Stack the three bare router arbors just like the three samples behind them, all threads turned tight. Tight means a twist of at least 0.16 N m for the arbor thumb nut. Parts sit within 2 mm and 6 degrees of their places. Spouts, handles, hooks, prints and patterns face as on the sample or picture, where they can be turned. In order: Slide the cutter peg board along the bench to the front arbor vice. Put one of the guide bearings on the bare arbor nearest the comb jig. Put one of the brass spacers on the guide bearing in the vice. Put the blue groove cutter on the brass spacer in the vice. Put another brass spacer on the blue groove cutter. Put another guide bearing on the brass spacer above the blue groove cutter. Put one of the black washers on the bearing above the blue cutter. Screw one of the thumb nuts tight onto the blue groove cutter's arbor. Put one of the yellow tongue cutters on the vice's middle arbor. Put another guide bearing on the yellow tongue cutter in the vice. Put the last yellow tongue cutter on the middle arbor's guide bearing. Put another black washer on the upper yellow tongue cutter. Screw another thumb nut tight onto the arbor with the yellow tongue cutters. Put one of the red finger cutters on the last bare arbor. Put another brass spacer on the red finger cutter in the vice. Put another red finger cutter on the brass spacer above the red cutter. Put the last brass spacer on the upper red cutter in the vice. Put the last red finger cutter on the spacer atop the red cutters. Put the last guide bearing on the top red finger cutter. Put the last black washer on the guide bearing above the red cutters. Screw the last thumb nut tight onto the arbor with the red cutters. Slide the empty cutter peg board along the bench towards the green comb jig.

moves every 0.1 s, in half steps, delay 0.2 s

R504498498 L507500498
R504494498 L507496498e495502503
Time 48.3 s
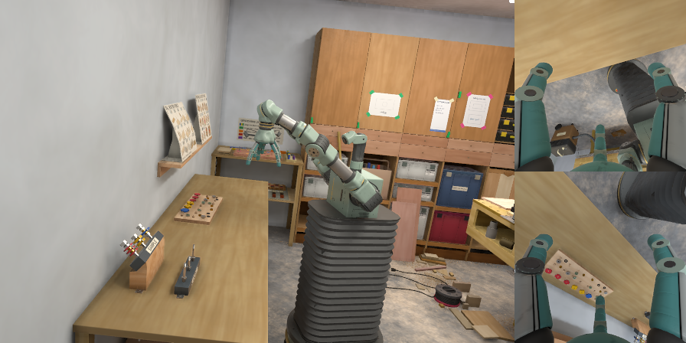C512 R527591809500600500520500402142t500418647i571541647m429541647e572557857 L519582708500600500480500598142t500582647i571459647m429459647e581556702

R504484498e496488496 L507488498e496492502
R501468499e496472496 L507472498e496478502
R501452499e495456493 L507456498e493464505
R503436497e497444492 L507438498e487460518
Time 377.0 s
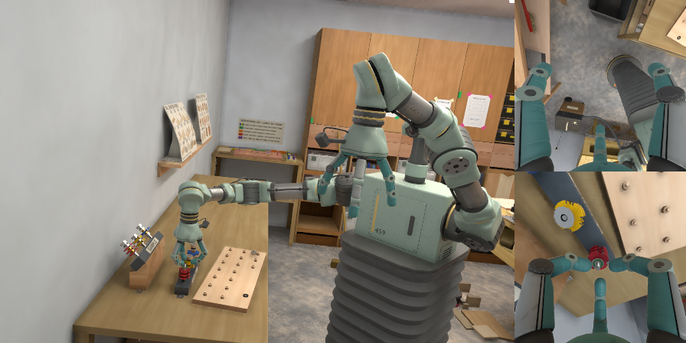C512 R461644562500600500547500412028t500478633i519511633m481511632e508593616 L558545445500600500431500572142t500582647i571459647m429459647e615519472

R638494480
R642500482
R645506479
R643518480
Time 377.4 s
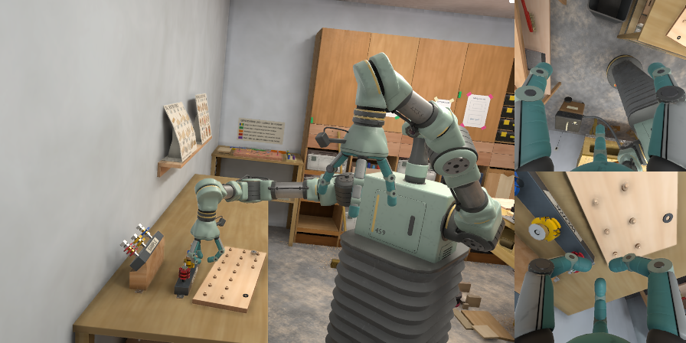C512 R479642560499600500547501412028t500478633i519511633m481511632e510594623 L558545445500600500431500572142t500582647i571459647m429459647e615519472

R638532480
R624554484
R603572487
R572576491
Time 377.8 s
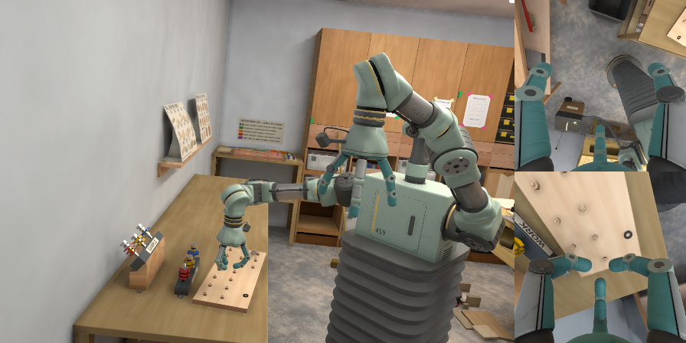C512 R501645556499600500547501412028t500478633i519511633m481511632e512599624 L558545445500600500431500572142t500582647i571459647m429459647e615519472

R545570494
R524546497
R511524499
hold
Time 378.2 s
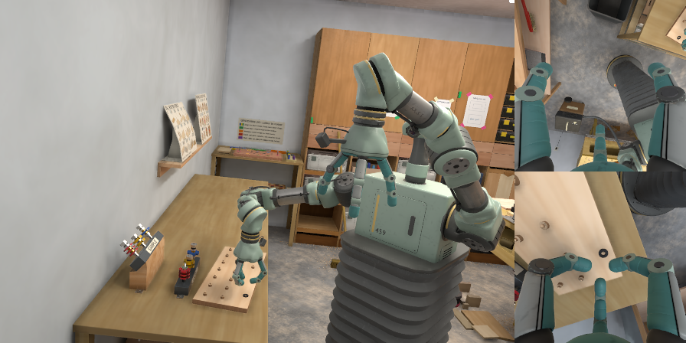C512 R512658554500600500547500412028t500478633i519511633m481511632e514606624 L558545445500600500431500572142t500582647i571459647m429459647e615519472

R503500500
hold
hold
R503510500
R503524500
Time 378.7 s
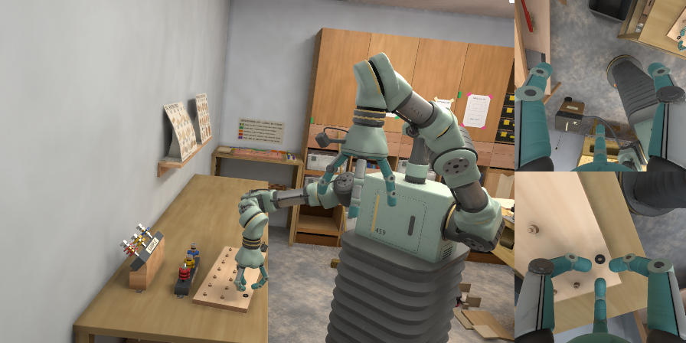C512 R512659554500600500547500412028t500478633i519511633m481511632e514607624 L558545445500600500431500572142t500582647i571459647m429459647e615519472

R503536500
R503538500
R503532500
R503522500
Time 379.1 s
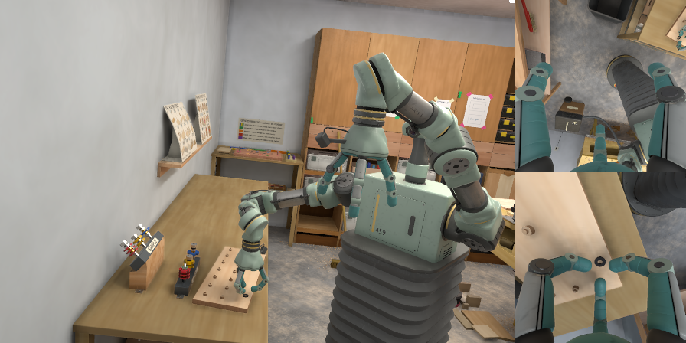C512 R512663554500600500547500412028t500478633i519511633m481511632e515609624 L558545445500600500431500572142t500582647i571459647m429459647e615519472

hold
R503504500
hold
hold
